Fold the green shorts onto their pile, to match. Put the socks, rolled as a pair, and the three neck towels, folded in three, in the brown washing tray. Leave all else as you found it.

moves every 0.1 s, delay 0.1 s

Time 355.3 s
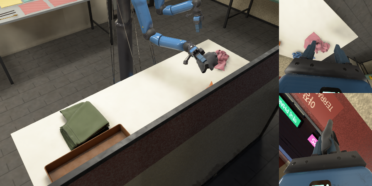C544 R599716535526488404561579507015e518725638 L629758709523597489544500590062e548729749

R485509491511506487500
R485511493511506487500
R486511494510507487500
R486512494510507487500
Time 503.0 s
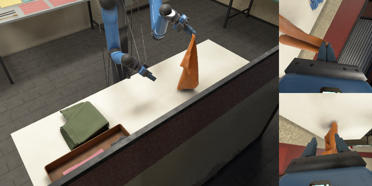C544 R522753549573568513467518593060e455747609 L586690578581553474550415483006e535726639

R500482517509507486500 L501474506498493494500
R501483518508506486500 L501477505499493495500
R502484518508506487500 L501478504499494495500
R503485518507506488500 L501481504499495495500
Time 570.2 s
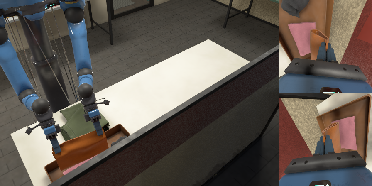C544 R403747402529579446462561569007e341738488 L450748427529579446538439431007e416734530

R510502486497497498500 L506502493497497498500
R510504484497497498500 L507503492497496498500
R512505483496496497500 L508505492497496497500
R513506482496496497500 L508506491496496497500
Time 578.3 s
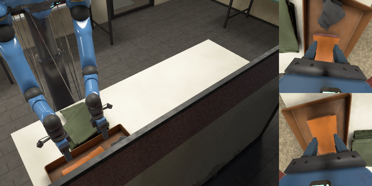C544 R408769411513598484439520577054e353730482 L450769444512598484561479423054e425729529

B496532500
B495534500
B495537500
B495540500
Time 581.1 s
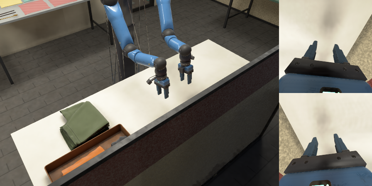C544 R540769522513598484438520576054e483730591 L582769556512598484561479424054e554729639

B493558501
B493557500
B492555500
B493553501
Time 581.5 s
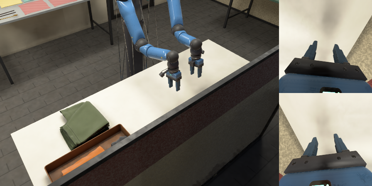C544 R560769539513598485438520576054e503730608 L602769573512598484562479424054e574729656

B494550501
B494548501
B494545500
B495543500
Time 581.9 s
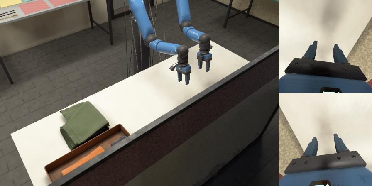C544 R578769554513598484438520576054e521730623 L619769588513598484562479424054e591729671

B495540500
B495537501
B495534501
B496531500
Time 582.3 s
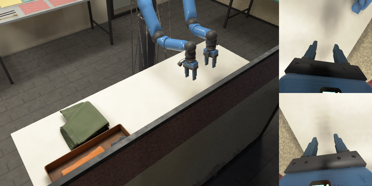C544 R591769565513598485438520576054e534730635 L632769599513598484562479424054e605729683

B497527500
B497524500
B497521500
B498518500
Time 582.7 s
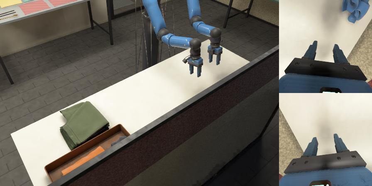C544 R600769573513598485438520576054e544730643 L641769607512598484562479424054e614729691

B498514501
B498510501
B499507500
hold
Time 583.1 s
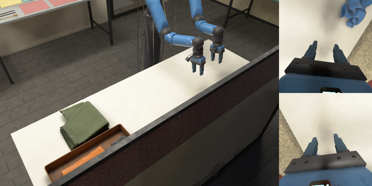C544 R604769577513598484438520575054e549730647 L646769611512598484562479424054e619729696

hold
hold
hold
hold
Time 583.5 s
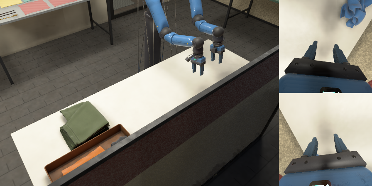C544 R604769577513598485438520576054e549730648 L646769611513598484562479424054e620729696

hold
L510500505
L521500509
L528500512
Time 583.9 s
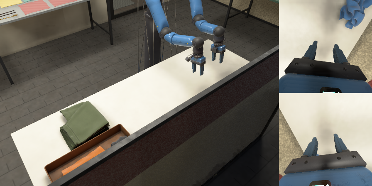C544 R604769577513598485438520576054e549730648 L649769612513598484562479424054e620729697

L533499513499501499500
L538499516
L541500518500500500497
L545500519500501500500
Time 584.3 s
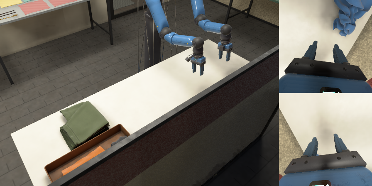C544 R604769577513598485438520576054e549730648 L664769619513598483561478424054e626730700

L548500520500501499496
L550500521
L550500521499500499500
L549499521499501499500
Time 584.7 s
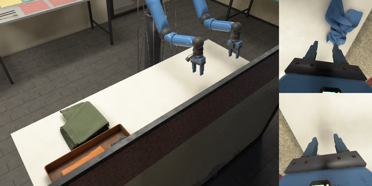C544 R604769577513598485438520576054e549730648 L685769627513598483560478423050e635729703

L548499521
L546499519
L543499518499500499497
L539500516
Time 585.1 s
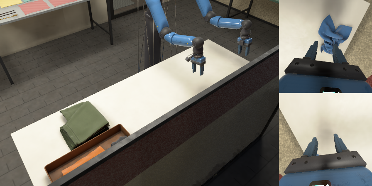C544 R604769577513598485438520576054e549730648 L706769636513597482559477423050e645726705

L535499515500501499500
L529499512500501499496
L523499510
L513499506
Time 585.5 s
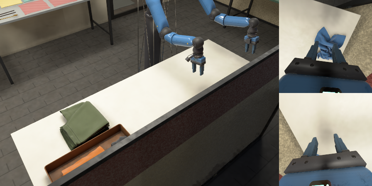C544 R604769577513598485438520576054e549730648 L721769642514597481558476422046e653722707

hold
hold
hold
L500500500
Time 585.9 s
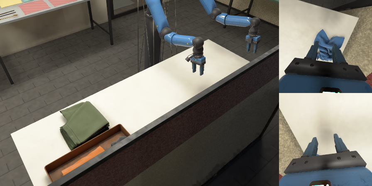C544 R604769577513598485438520576054e549730648 L723769643514597481558476422046e655720707

hold
hold
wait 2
B502500499
B508502498
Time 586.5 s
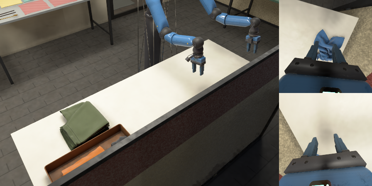C544 R604769577513598485438520576054e549730648 L723769643515597481558476422046e655720707

B515504497
B519505496
B520505495
B518505495
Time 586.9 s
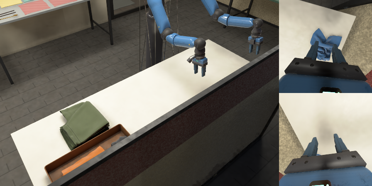C544 R608769572513598484439520576054e553730644 L727769636514597481558476422046e659720702

B512503497
hold
hold
hold
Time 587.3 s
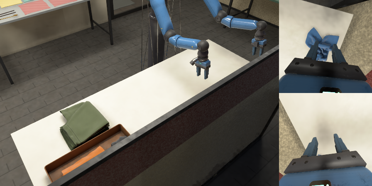C544 R610770568513598485439520577054e556730640 L730770632514597481557476421046e663720697

hold
hold
hold
hold
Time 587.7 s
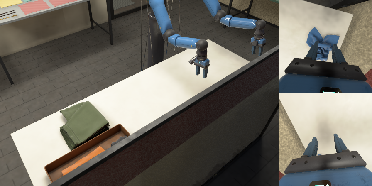C544 R609769568513598484439520577054e556730640 L729769632514597481557476421046e662720698

hold
hold
hold
R500500500 L500500500
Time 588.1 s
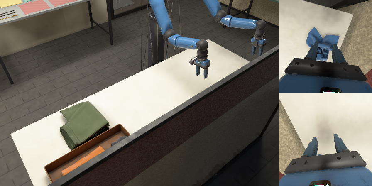C544 R609769568513598484439520577054e556730640 L729769632514597481557476421046e663720698

R501506500e500505500 L500506500e500505500
R500513500e500513500 L500513500e500513500
R500520500e500519500 L500520500e500519500
R500524500e500521500 L500524500e500521500
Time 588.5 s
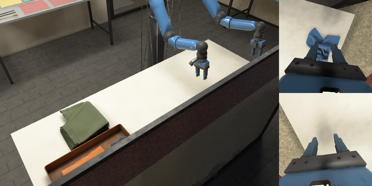C544 R610773568513598484439520577054e556733640 L729773632514597481557476421046e662723698

R500523500e500521500 L500523500e500521500
R499522500e500521500 L500521500e500521500
R500521500e500521500 L500521500e500521500
R500521500e500521500 L500521500e500521500
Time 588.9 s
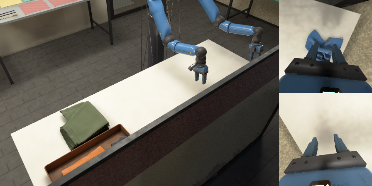C544 R609784568513598484439520577054e556742640 L729784632514597481557476421046e663732698

R500520500e500521500 L500520500e500521500
R500520500e500521500 L500520500e500521500
R500518501e500521500 L500518501e500521500
R500512501e501519499 L500512501e500519500
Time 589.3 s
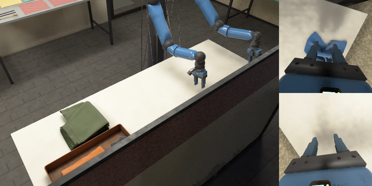C544 R610793568513598484439520577054e556751640 L729793632514597481557476421046e663741698

L500505500
R499500500
L499499500
hold
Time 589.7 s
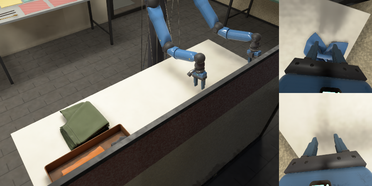C544 R610795568513598484439520577054e556756640 L730795632514597481557476421046e663746698

hold
L500501502501496501500
L499502503502492502500
L498503503502489503500
